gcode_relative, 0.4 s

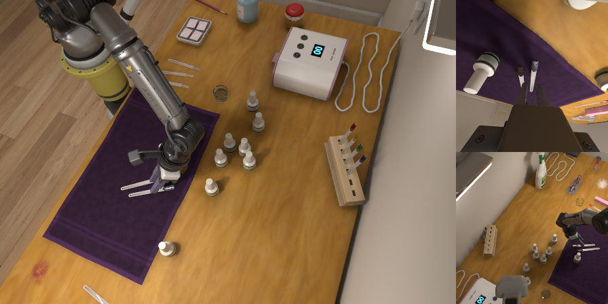R 437 48 45, -11 -51 -85, 98 -21 0, 18. Camera 783 168 775, -43 11 -89, 38 92 -7

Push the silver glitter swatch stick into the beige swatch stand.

G91 G1 X1.4 Y-2.0 Z-15.6
